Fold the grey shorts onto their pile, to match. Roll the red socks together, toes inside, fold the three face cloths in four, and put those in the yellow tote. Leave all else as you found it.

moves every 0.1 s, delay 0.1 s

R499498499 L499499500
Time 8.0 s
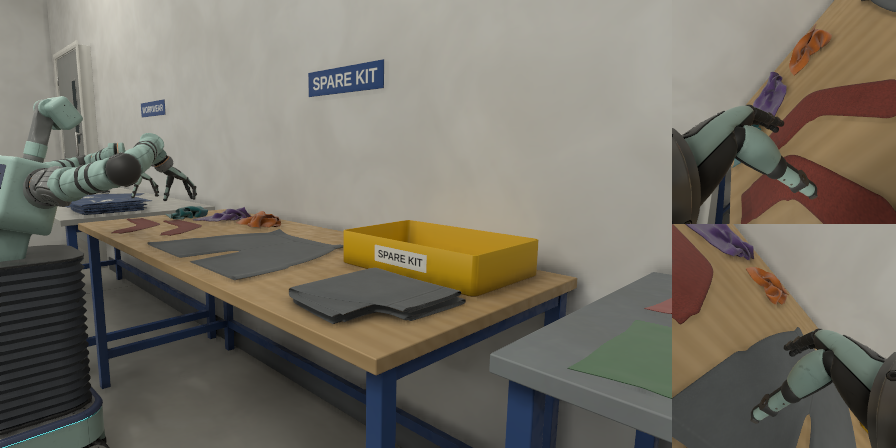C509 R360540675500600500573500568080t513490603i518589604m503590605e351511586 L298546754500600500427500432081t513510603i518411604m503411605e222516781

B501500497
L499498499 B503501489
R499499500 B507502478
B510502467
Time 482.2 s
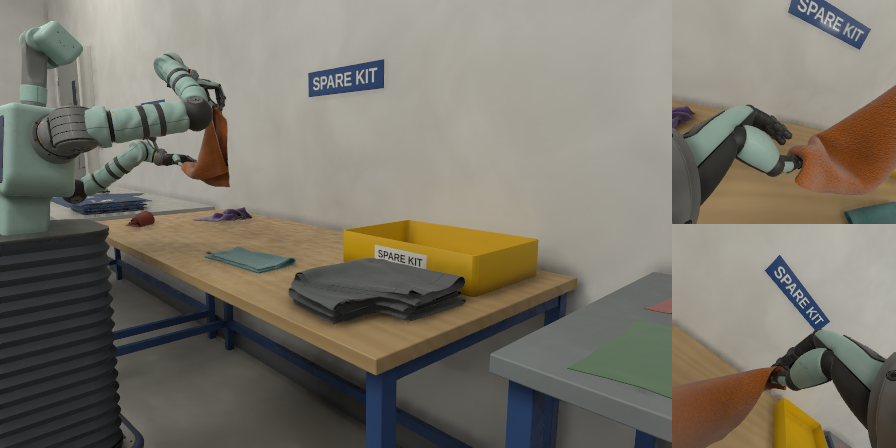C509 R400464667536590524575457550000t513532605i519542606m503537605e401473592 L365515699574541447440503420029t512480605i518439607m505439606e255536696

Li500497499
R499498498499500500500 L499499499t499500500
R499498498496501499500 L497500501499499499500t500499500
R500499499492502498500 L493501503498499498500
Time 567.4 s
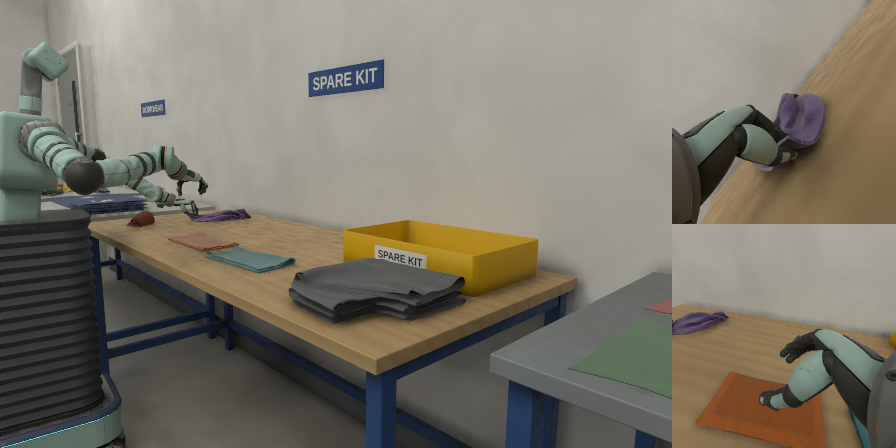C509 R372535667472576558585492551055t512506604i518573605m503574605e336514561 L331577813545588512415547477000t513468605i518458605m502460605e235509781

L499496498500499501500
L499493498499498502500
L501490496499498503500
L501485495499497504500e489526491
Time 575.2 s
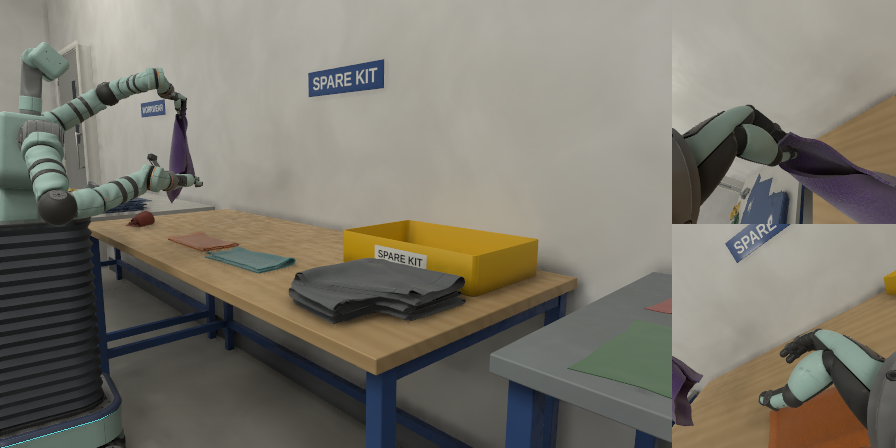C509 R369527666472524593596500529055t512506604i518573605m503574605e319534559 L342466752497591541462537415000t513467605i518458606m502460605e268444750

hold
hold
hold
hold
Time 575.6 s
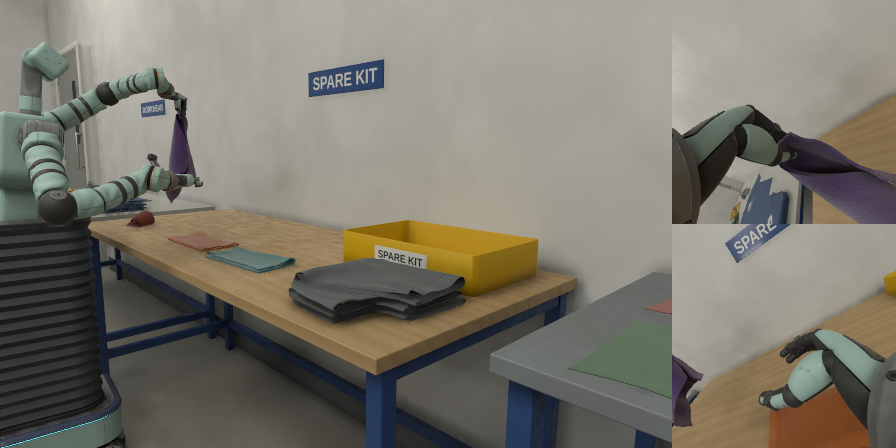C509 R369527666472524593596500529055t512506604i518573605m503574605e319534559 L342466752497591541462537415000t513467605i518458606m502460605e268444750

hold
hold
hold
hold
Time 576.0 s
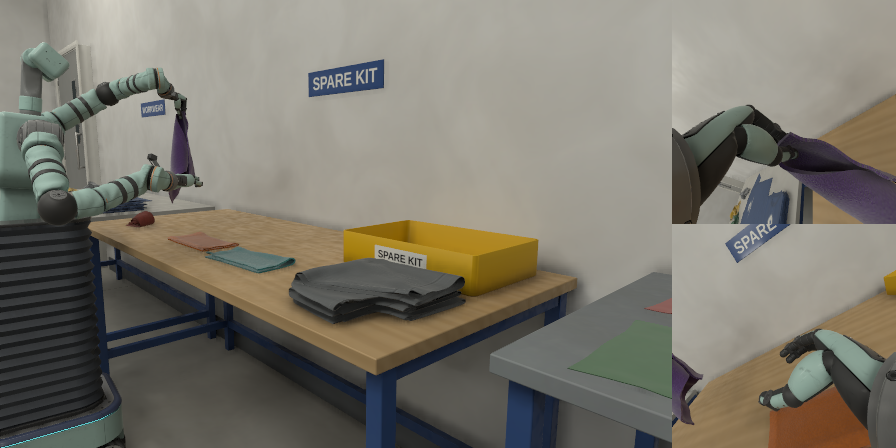C509 R369527666472524593596500529055t512506604i518573605m503574605e319534559 L342466752497591541462537415000t513467605i518458606m502460605e268444750

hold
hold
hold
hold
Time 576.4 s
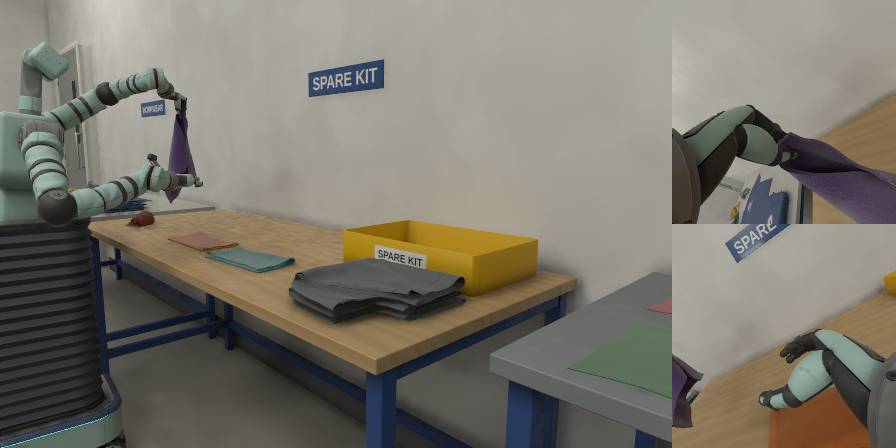C509 R369527666472524593596500529055t512506604i518573605m503574605e319534559 L342466752497591541462537415000t513467605i518458606m502460605e268444750

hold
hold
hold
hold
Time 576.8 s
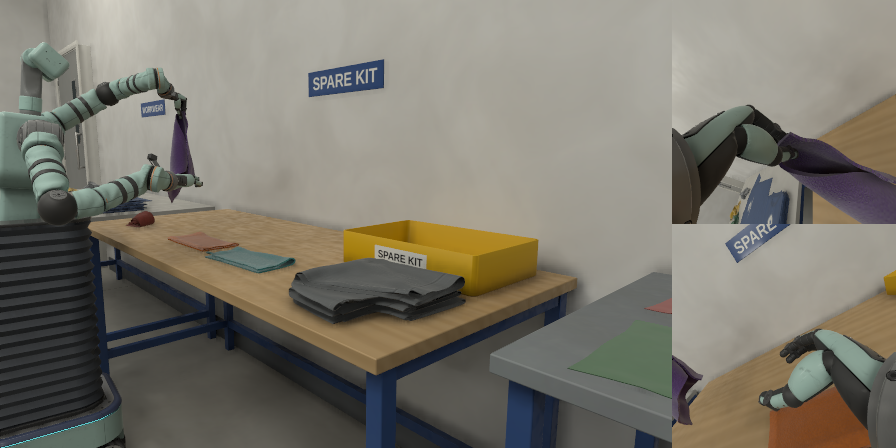C509 R369527666472524593596500529055t512506604i518573605m503574605e319534559 L342466752497591541462537415000t513467605i518458606m502460605e268444750

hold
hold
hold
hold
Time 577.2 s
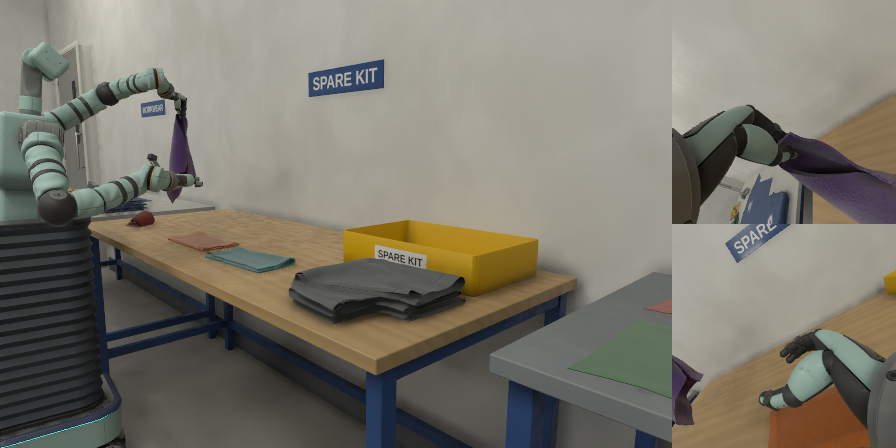C509 R369527666472524593596500529055t512506604i518573605m503574605e319534559 L342466752497591541462537415000t513467605i518458606m502460605e268444750

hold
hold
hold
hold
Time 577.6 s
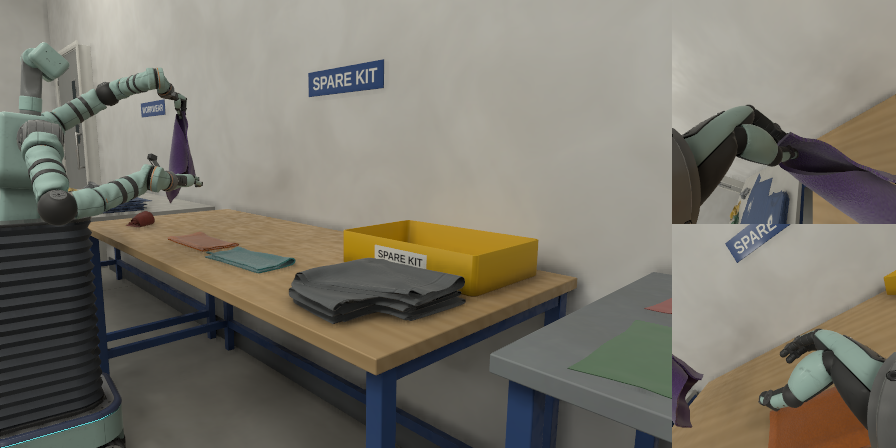C509 R369527666472524593596500529055t512505604i518573605m503574605e319534559 L342466752497591541462537415000t513467605i518458606m502460605e268444750

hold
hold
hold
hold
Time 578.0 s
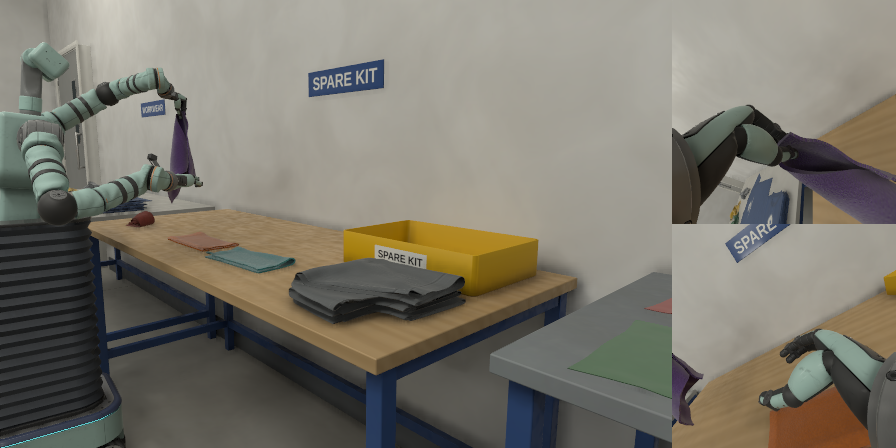C509 R369527666472524593596500529055t512506604i518573605m503574605e319534559 L342466752497591541462537415000t513467605i518458606m502460605e268444750

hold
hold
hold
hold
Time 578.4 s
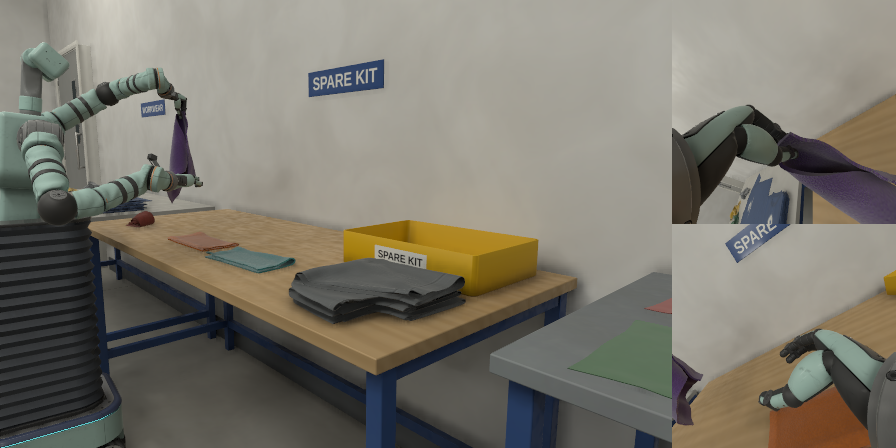C509 R369527666472524593596500529055t512505604i518573605m503574605e319534559 L342466752497591541462537415000t513467605i518458606m502460605e268444750

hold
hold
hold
Re506490496
Re514470487
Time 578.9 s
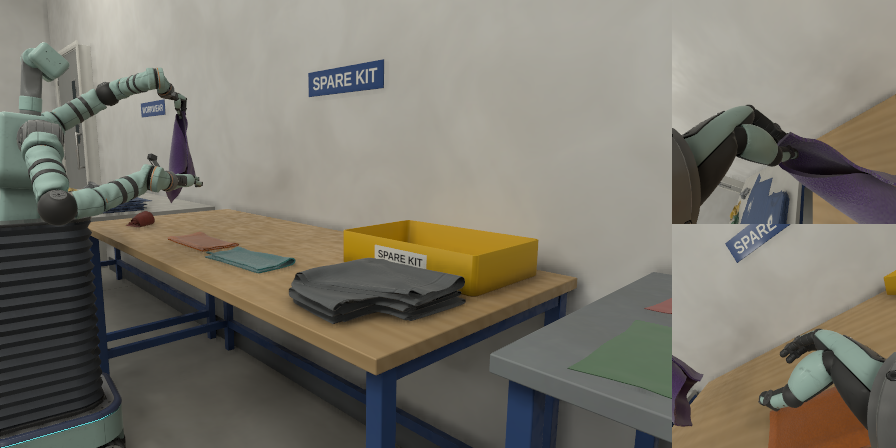C509 R369527666472524593596500529055t512505604i518573605m503574605e319534559 L342466752497591541462537415000t513467605i518458606m502460605e268444750

Re519457485
Re519457489
Re516464494
Re512473497
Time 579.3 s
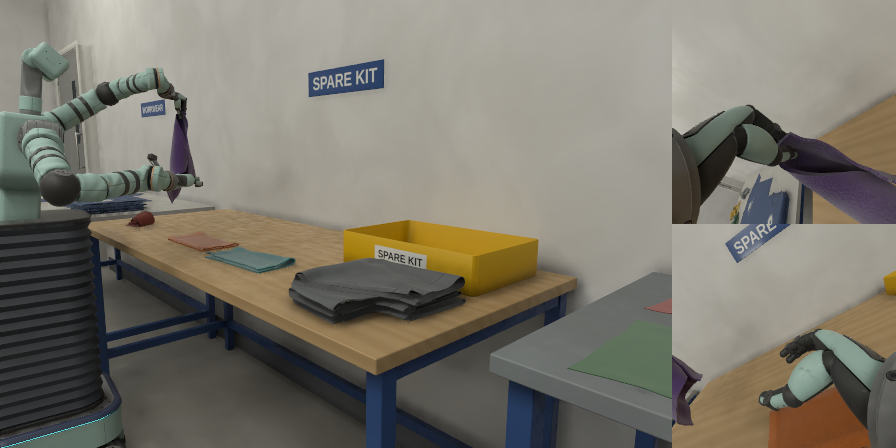C509 R369527666472524593596500529055t512505604i518573605m503574605e325519554 L342466752497591541462537415000t513467605i518458606m502460605e268444750

Re508481499
Re506486500
Re505490501
Re505491501
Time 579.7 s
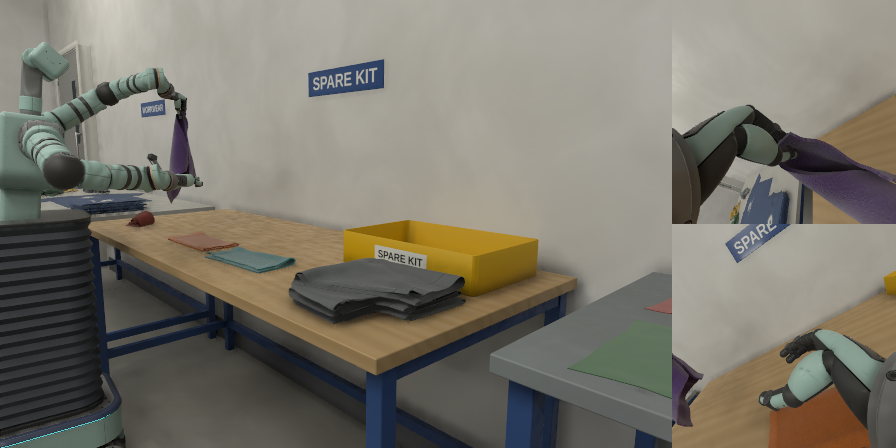C509 R369527666472524593596500529055t512506604i518573605m503574605e329510553 L342466752497591541462537415000t513467605i518458606m502460605e268444750

hold
Re504492501
R497499503t500505500i500495500m500496500
R495500508501501500500m500495500
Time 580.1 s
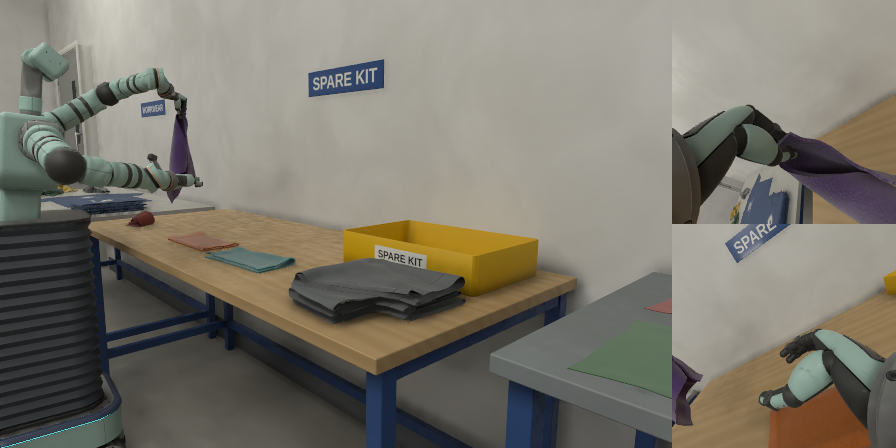C509 R369527666472524593596500529055t512506604i518573605m503574605e330506553 L342466752497591541462537415000t513467605i518458606m502460605e268444750

R493501515503502501500m500495500
R490502522505503501500t500507500i500496500m500498500
R488504527505503501500t500501500i500499500
R488503528506503501500m500499500
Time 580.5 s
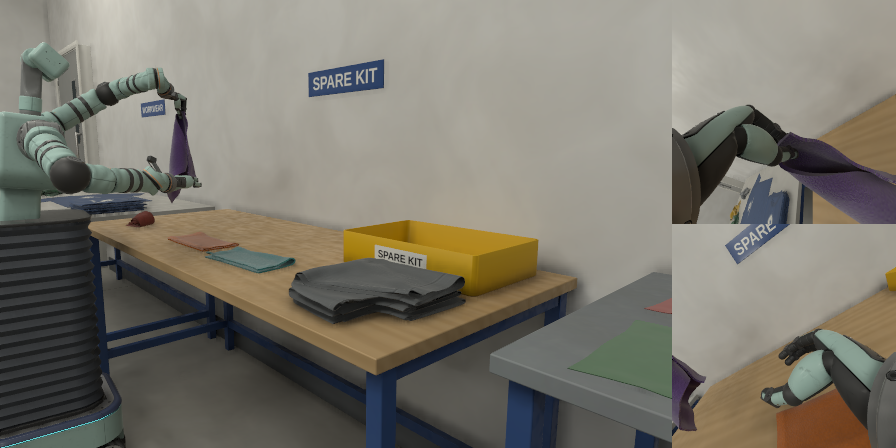C509 R367528673474519595596500526045t513511604i518568605m504569605e331516557 L342466752497591541462537415000t513467605i518458606m502460605e268444750

R488502528506503501500
R488502528506504501500
R489502529506504501500
R489502529506503501500
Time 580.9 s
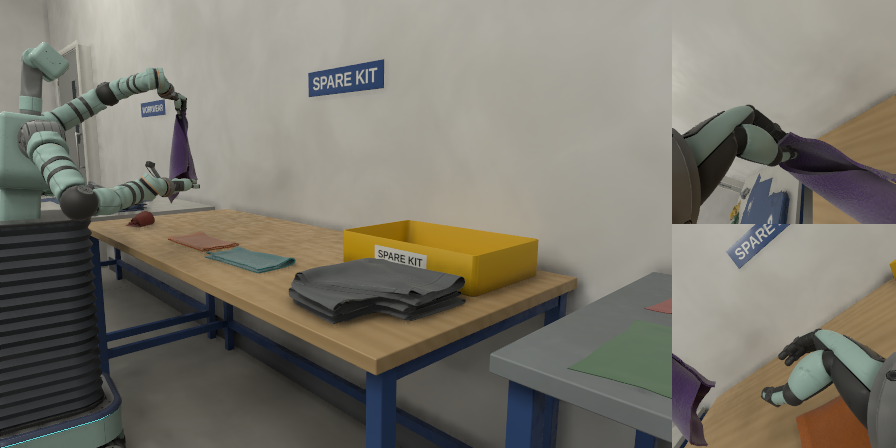C509 R362530685479510597598500522044t512511604i518568605m504568605e328534568 L342466752497591541462537415000t513467605i518458606m502460605e268444750

R489501529506503501500
R489501529506504501500e488529535
R490500528505504501500e486525536
R490499528505503501500e483524537
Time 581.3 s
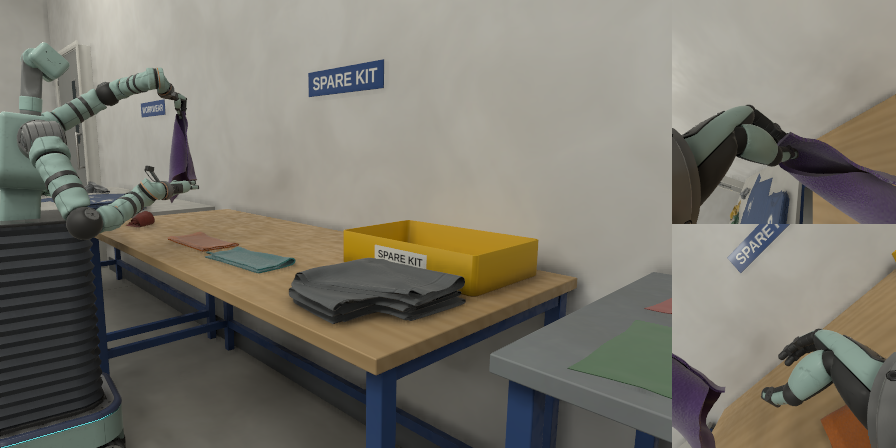C509 R358531697483502598598499517044t512511604i518568605m504568605e323549583 L342466752497591541462537415000t513467605i518458606m502460605e268444750

R490499529506503501500e480522539
R490499529506504501500e479519539
R491498529506504500500
R491498529505503500500
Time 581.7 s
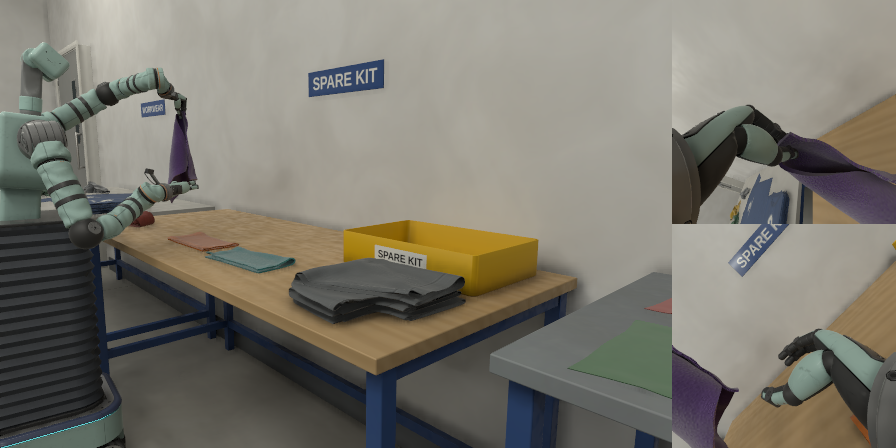C509 R354531711489492599599500511044t512511604i518568605m504568605e314559599 L342466752497591541462537415000t513467605i518458606m502460605e268444750

R491497530505503501500
R492497529506504501500
R493496527505504500500
R494496521504503500500
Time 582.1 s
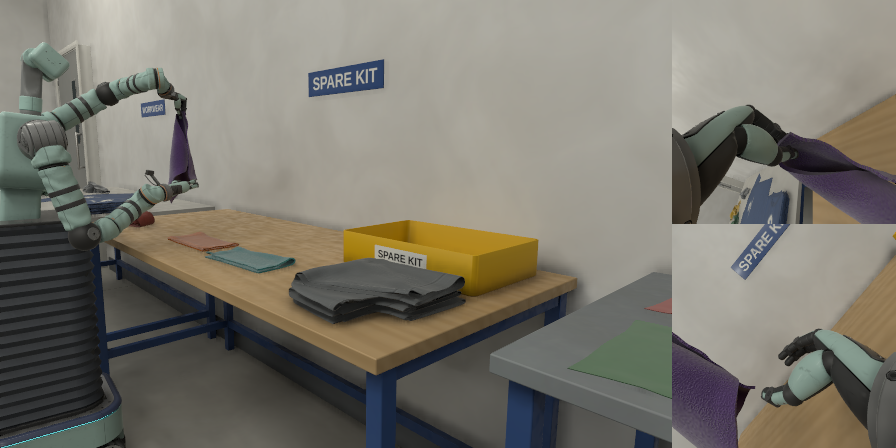C509 R352530723493485599600500507044t512511604i518568605m504568605e303563617 L342466752497591541462537415000t513467605i518458606m502460605e268444750

R496497514
R498498505501501500500
R499498500
hold
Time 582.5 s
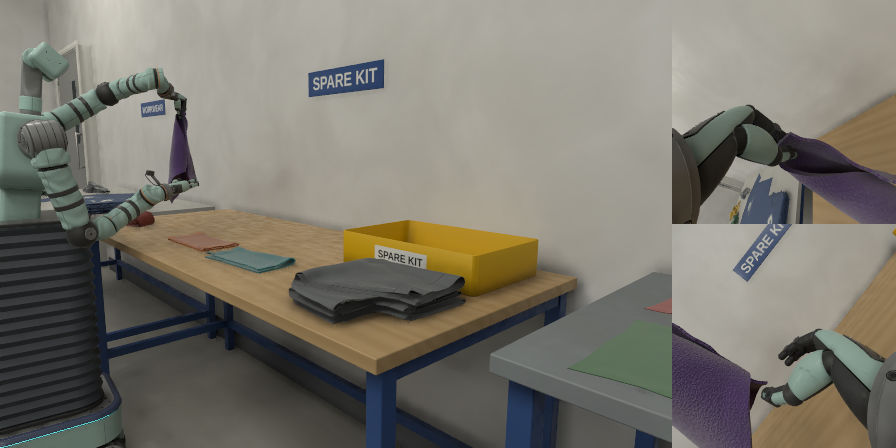C509 R350529731496479598600500504044t512511604i518568605m504568605e296563626 L341466752498591541462537415000t513467605i518458606m502460605e268444750

hold
hold
hold
R500498499
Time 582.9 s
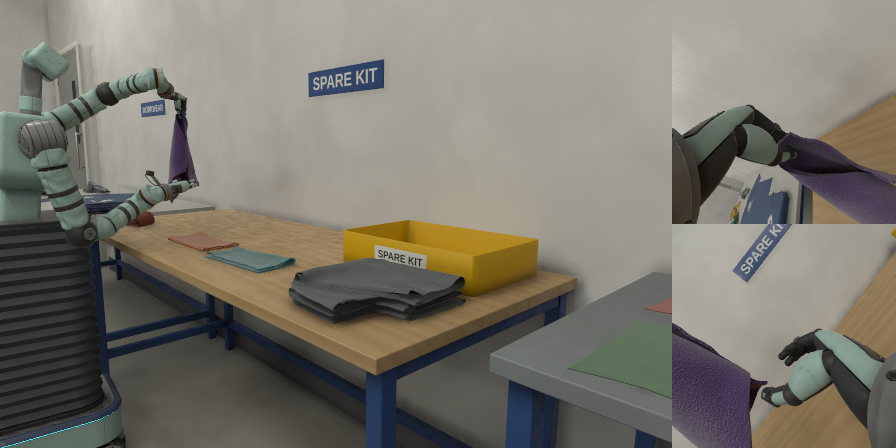C509 R350529731497479598600500503044t512511604i518568605m504568605e296563626 L342466752497591541462537415000t513467605i518458606m502460605e268444750

hold
R500499499
hold
hold
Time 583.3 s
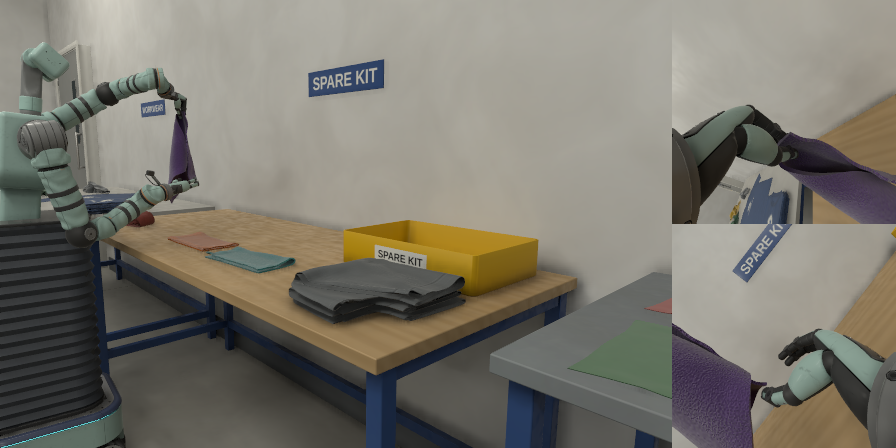C509 R350529731497479598600500503044t512511604i518568605m504568605e296563626 L342466752497591541462537415000t513467605i518458606m502460605e268444750

R499498499
hold
hold
hold
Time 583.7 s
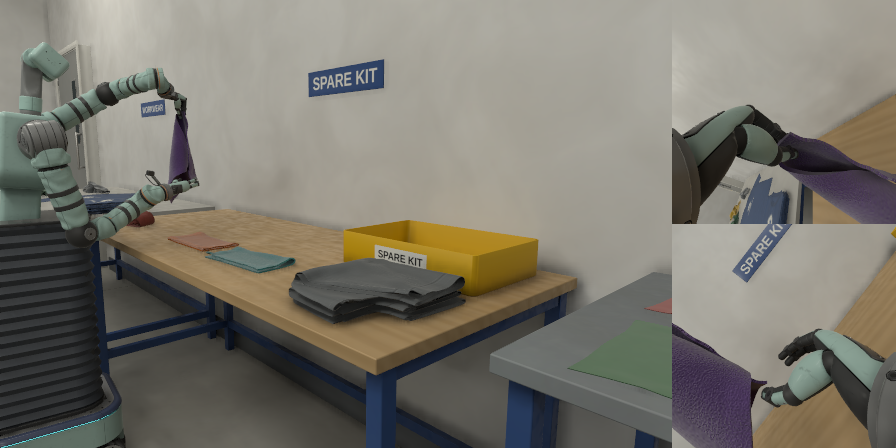C509 R350529731497479598600500503044t512511604i518568605m504568605e296563626 L342466752498591541462537415000t513467605i518458606m502460605e268444750

hold
hold
hold
hold
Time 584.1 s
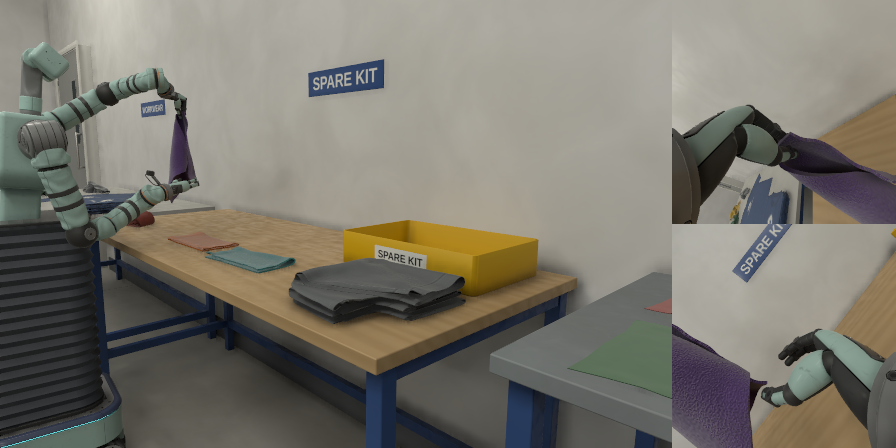C509 R350529731497479598600500503044t512511604i518568605m504568605e296563626 L342466752497591541462537415000t513467605i518458606m502460605e268444750

hold
hold
hold
R498499503e504499502
R497498507e504498505
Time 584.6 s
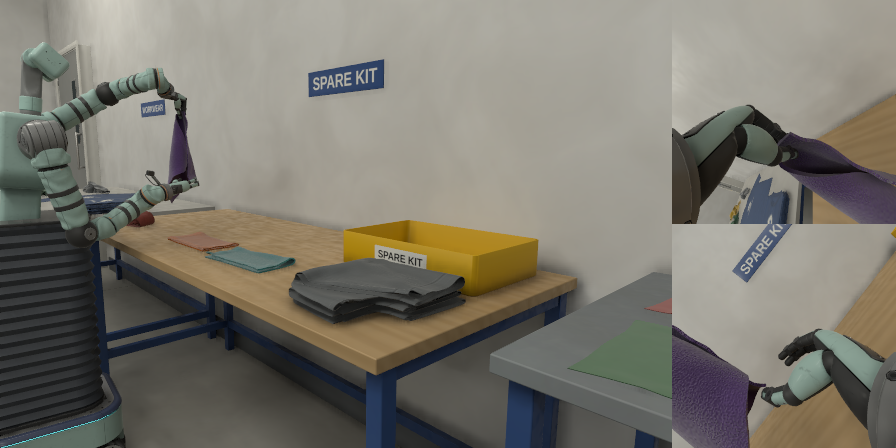C509 R350529731497479598600500503044t512511604i518568605m504568605e296563626 L342466752497591541462537415000t513467605i518458606m502460605e268444750

R497498511e503497509
R496498514e504497511
R496497515e505496512
R497496514e506496512
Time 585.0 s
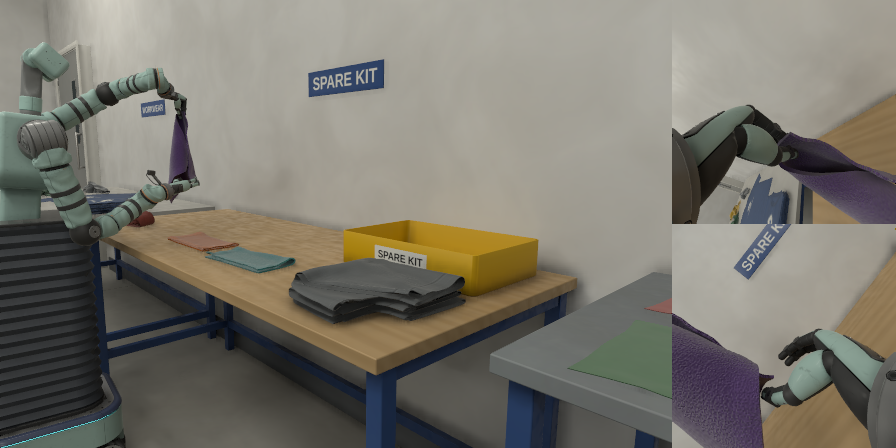C509 R349529736497479598600500503044t512511604i518568605m504568605e298562630 L342466752497591541462537415000t513467605i518458606m502460605e268444750

R498495514e508495512
R498494514e510494511
R499494511e510494509
R499495507e508496506
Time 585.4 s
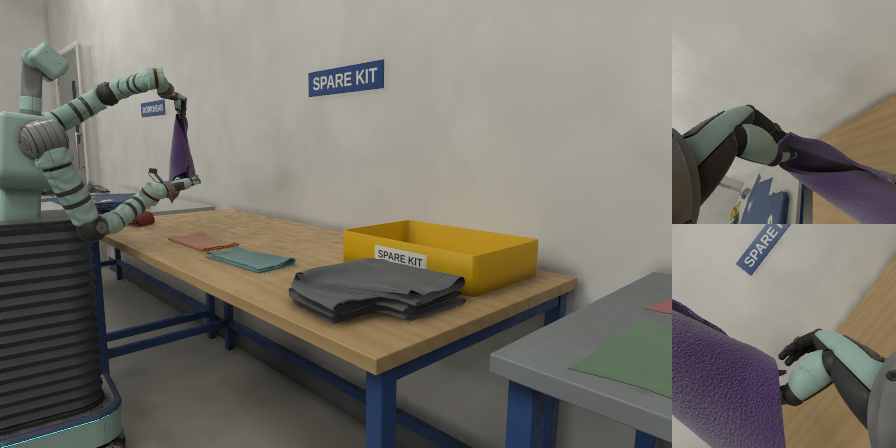C509 R348527743497479598600500503044t512511604i518568605m504568605e301560634 L342466752498591541462537415000t513467605i518458606m502460605e268444750

R499496503
hold
hold
R499499500t500503500i500497500m500497500
R499498501t500505500i500495500m500495500e505498501
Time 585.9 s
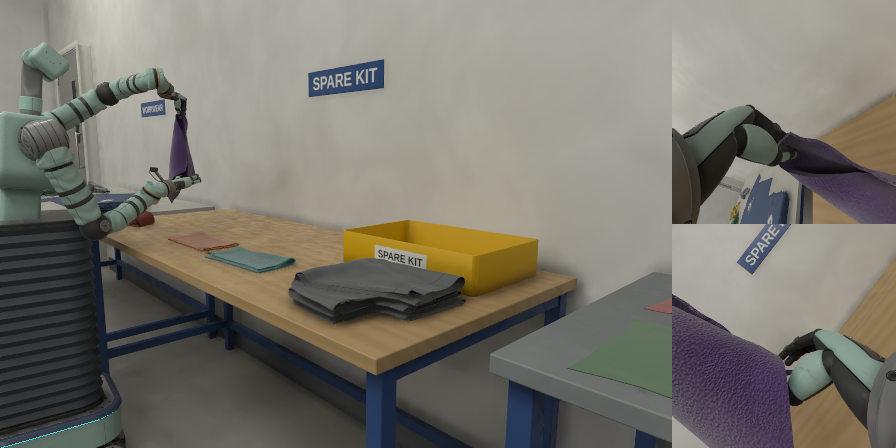C509 R348526744497479598600500503044t512511604i518568605m504568605e303559636 L342466752497591541462537415000t513467605i518458606m502460605e268444750

R499498502i500495500e508498501
Rt500504500i500495500m500495500e506498501
R499498501t500504500i500495500m500495500
Ri500495500m500495500
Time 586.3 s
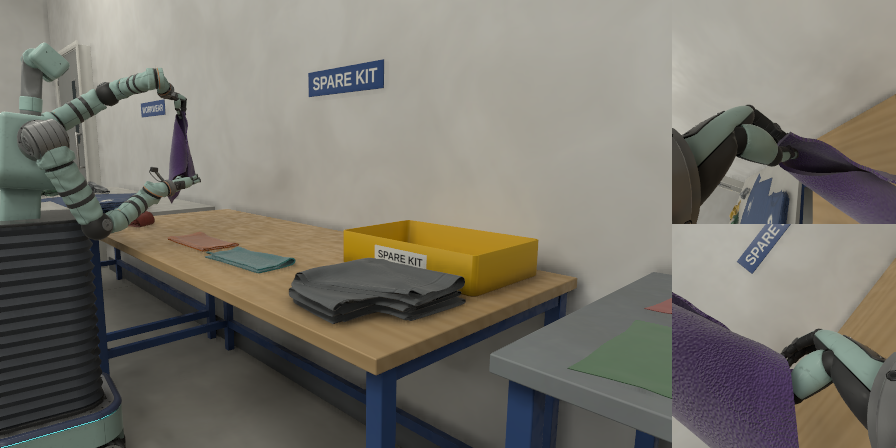C509 R348527745497479598600500503035t513515604i518562605m504563605e305559636 L342466752497591541462537415000t513467605i518458606m502460605e268444750

R499498499t500504500i500495500m500495500
Ri500495500m500495500
Rt500504500i500495500m500495500
Ri500495500m500495500
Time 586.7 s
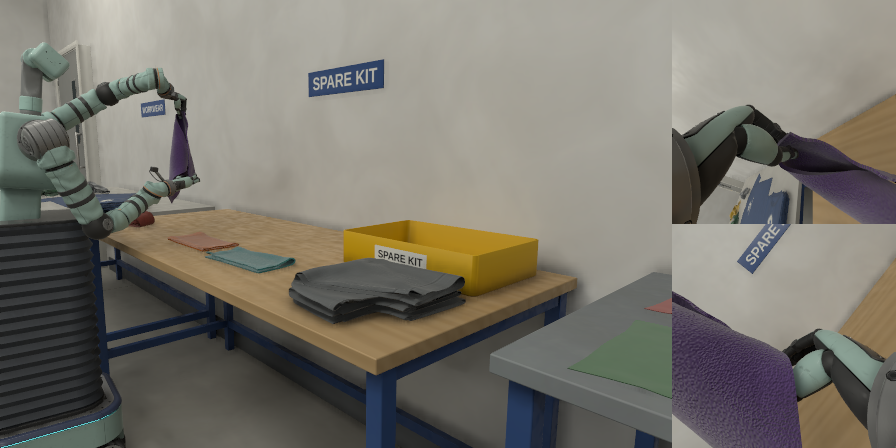C509 R348526745497479598600500503024t513519604i518556605m504556605e305559636 L341466752498591541462537415000t513467605i518458606m502460605e268444750

Rt500504500i500495500m500495500
Rt500504500i500495500m500495500
Rt500504500i500494500m500495500
Rt500504500i500494500m500495500
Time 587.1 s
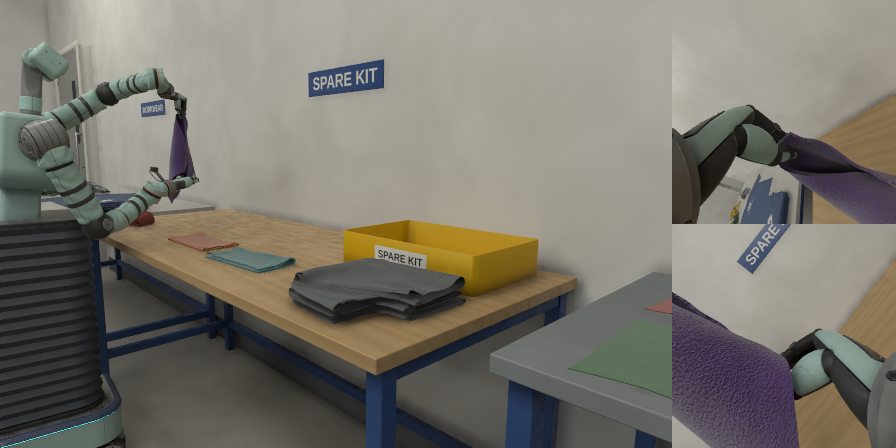C509 R348526745497479598600500503014t513523604i518550606m504550605e305559636 L342466752497591541462537415000t513467605i518458606m502460605e268444750

Rt500504500i500494500m500495500
Rt500504500i500494499m500495500
Rt500504500i500494499m500495500
Rt500504500i500494498m500495500
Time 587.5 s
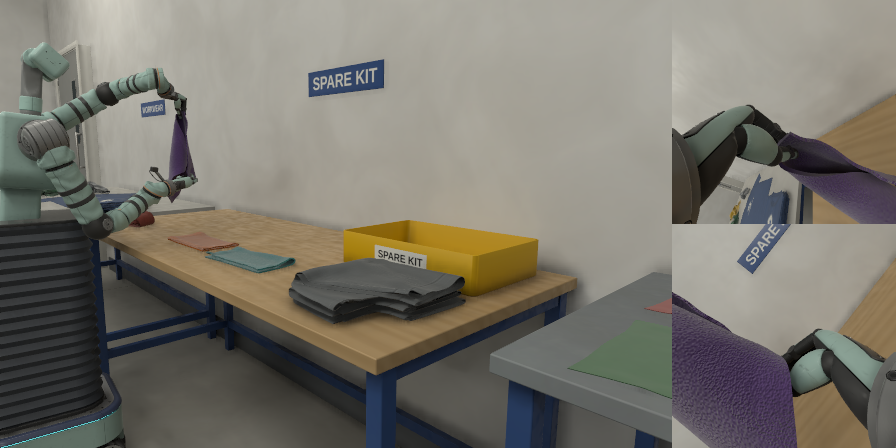C509 R348526745497479598600500503004t513528604i518544606m504544605e305559636 L342466752498591541462537415000t513467605i518458606m502460605e268444750

Rt500505500m500495500
Rt500507500
Rt501508498m500497499
Rt502521492i498488495m501493496
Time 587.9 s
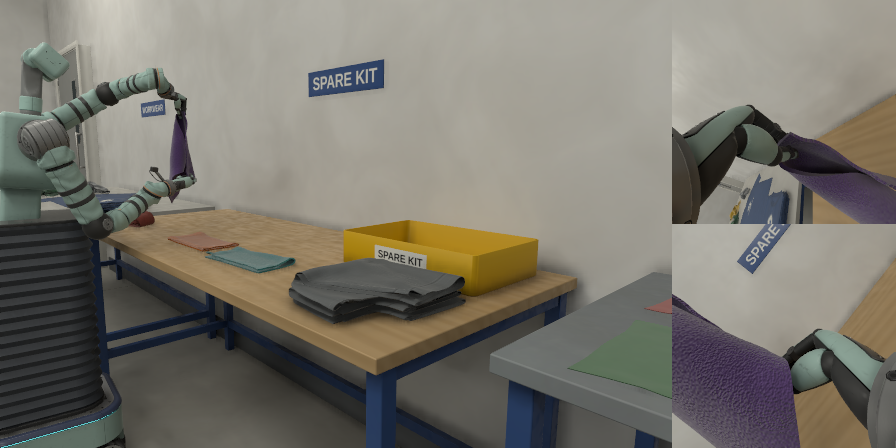C509 R348526745497479598600500503000t512528606i518541605m503540606e305559636 L342466752497591541462537415000t513467605i518458606m502460605e268444750

Rt504531485i497481490m501489493
Rt505533484i497479489m501488493
hold
Rt505532484
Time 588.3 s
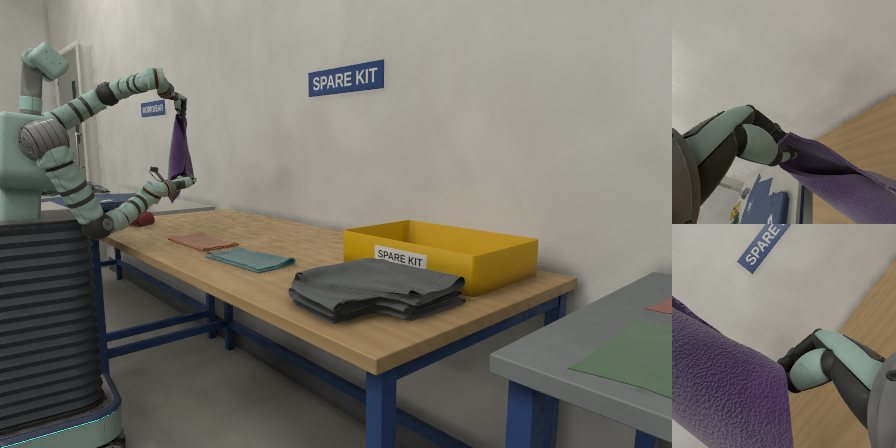C509 R348526745497479598600500503000t512529605i517540605m504539606e305559636 L342466752498591541462537415000t513467605i518458606m502460605e268444750

Rt506533484
hold
hold
hold
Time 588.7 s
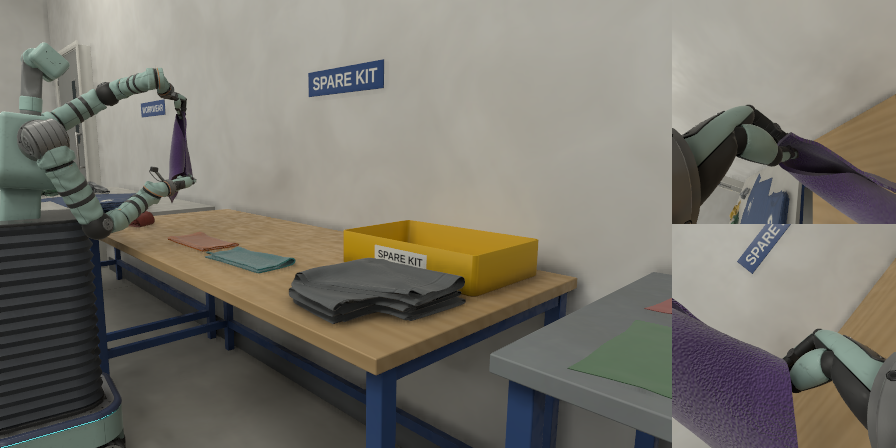C509 R348526745497479598600500503000t511530605i518538604m503539606e305559636 L342466752497591541462537415000t513467605i518458606m502460605e268444750

hold
hold
hold
hold
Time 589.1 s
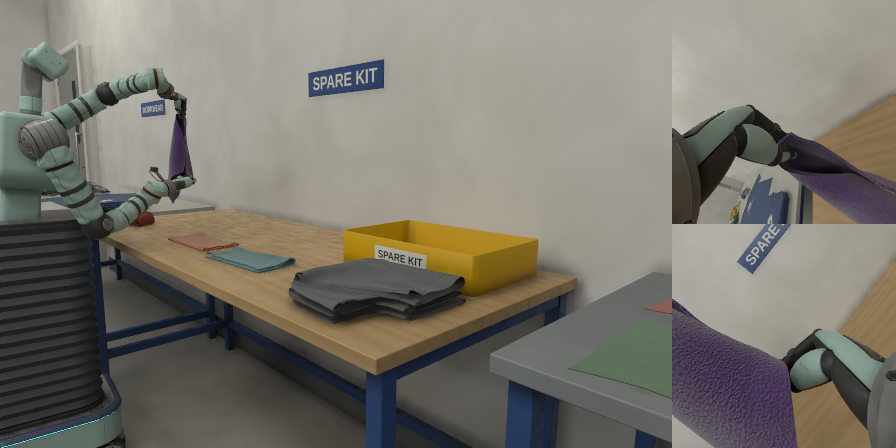C509 R348526745497479598600500503000t511530605i518538604m503539606e305559636 L342466752497591541462537415000t513467605i518458606m502460605e268444750

R503497493498499500500 L498501499499501500500
R507495486495497499500 L496504499499502499500e496500505
R512493479492495499500 L496507499498503499500e492500508
R515492474490494499500 L495509499497505499500e494503510
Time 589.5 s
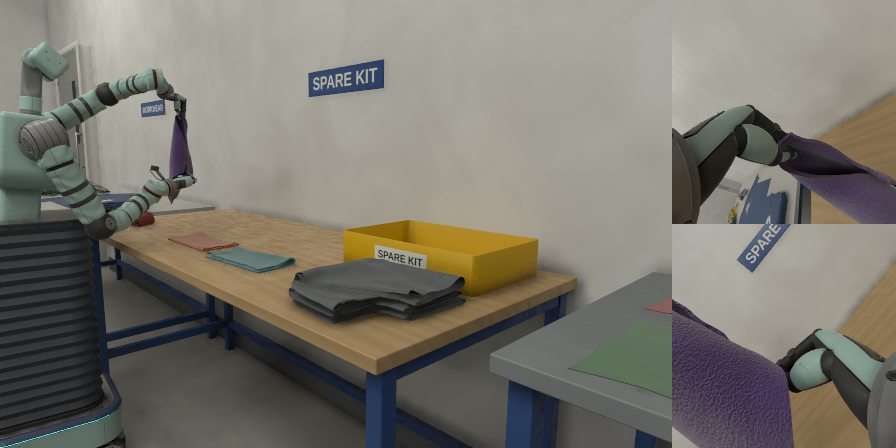C509 R350526743495483598600499505000t511530605i518538604m503539606e310558632 L341467752499592540461536415000t513467605i518458606m502460605e267444751

R515492473489494498500e544483466 L494510499496505499500
R514490474489494498500 L494510499496505498500
R512490476489494498500 L493510500497505498500
R510490477488493498500 L493509500497504499500
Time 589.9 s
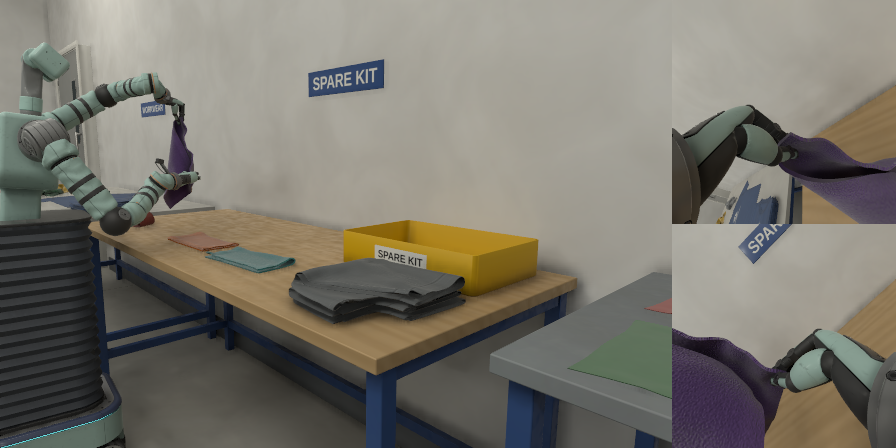C509 R357523731486499599599499514000t511530605i518538604m503539606e330551617 L339472752504594535456533417000t513467605i518458606m502460605e264445756

R509490479488493498500 L493510500496504499500
R508490482489494498500 L493510499496505498500
R506490484489494497500 L493510499496505498500
R504489485489495496500e525456481 L492509500496504499500
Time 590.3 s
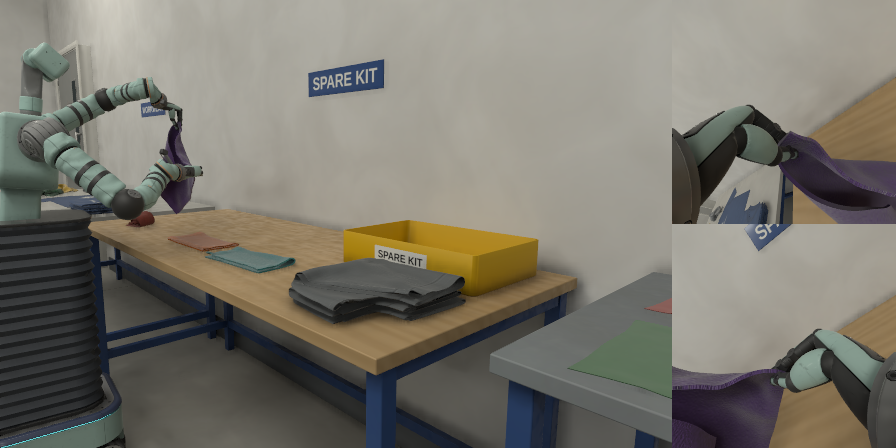C509 R361520722477516596597499523000t511530605i518537604m503539606e345536605 L337477751508595530450530419000t513467605i518458606m502460605e260449762

R503488486489496495500e521457484 L492509500496503499500
R503488487488496494500 L492509500496503499500
R502488488488495494500 L492510500496503499500
R502487488489495494500 L492510500496503499500
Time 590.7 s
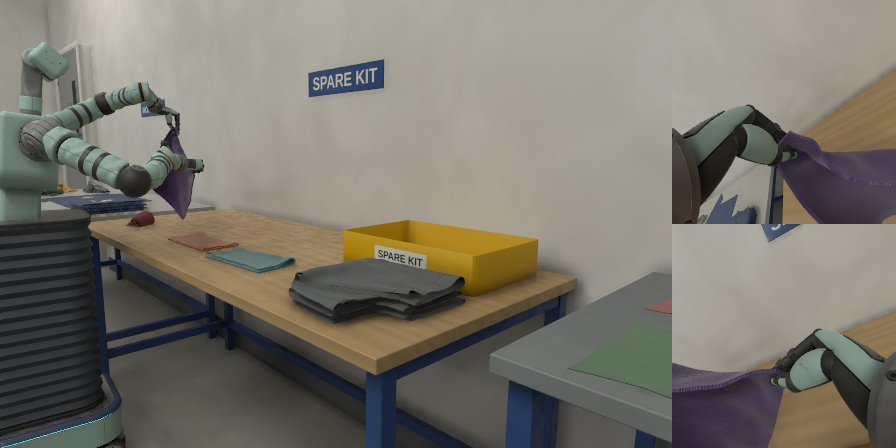C509 R363517716473534590595496530000t511530605i518537604m503539606e354518597 L334482751512596524446527420000t513467605i518458606m502460605e256452767

R502487488489496494500 L491510500496503499500
R501487488488496494500 L491509499496503499500
R500486489488496494500 L491509499496503499500
R500487491489496494500 L491509499496504499500
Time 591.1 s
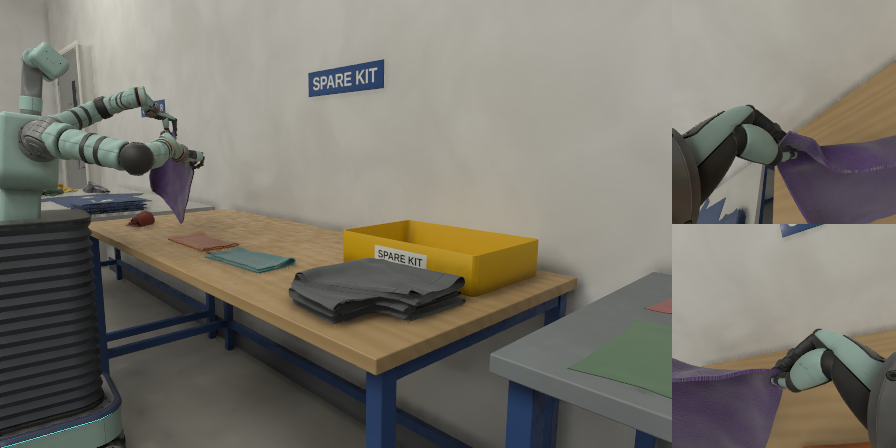C509 R364513710472551581593493537000t511531605i518537604m503539606e358502593 L332487751515597518443523421000t513467605i518458606m502460605e252456771

R499487492489496494500 L491509499496504499500
R498488493489495494500 L492508499496503498500
R497489494488495494500 L492508498496503498500
R497489495488496494500 L492508497496503499500
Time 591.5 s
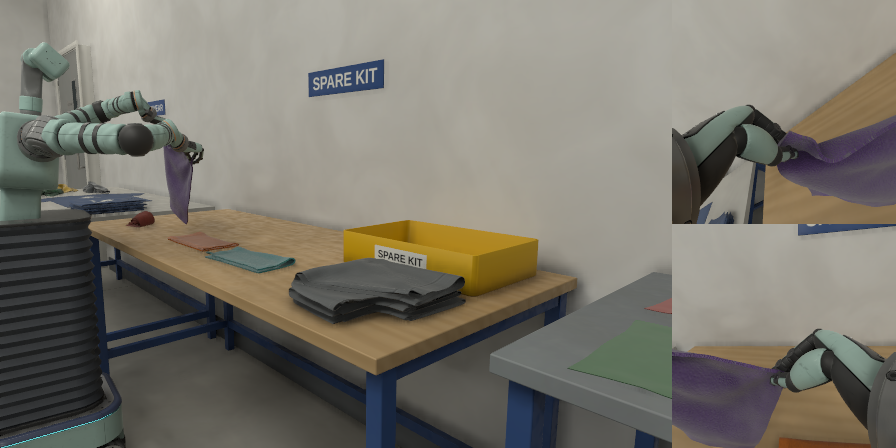C509 R364508706472566570590492544000t511531605i518537604m503539606e359490592 L328492750518598511439520423000t513467605i518458606m502460605e248460775

R496490497489496494500 L492507497496503499500
R495490498490495493500 L492506497497503499500
R495491498491495492500 L492506497498503500500
R495491498492495492500 L492506496497503500500
